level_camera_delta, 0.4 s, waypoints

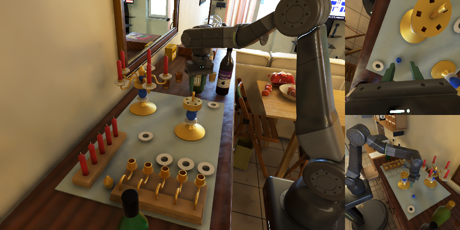R 125 413 859, 0 100 -1, -95 0 -32, 41. Base. Camera 563, 2 54 84, 100 -4 0

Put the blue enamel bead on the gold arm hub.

R510575540500512501500 B500500500
